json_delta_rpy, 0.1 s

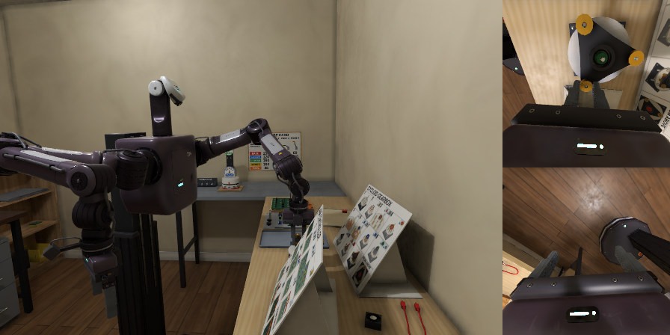R 161 -466 145, 0 0 -100, -84 55 0, 110. L 546 59 105, 0 0 -100, 100 6 0, 24. Base. Camera 682 -984 545, -28 95 -15, 96 28 -3

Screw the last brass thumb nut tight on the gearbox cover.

{"left": {"position": {"x": -0.1, "y": 0.0, "z": 0.0}, "rotation": {"roll": 0.0, "pitch": -0.4, "yaw": -9.4}, "grip": 0.35}}
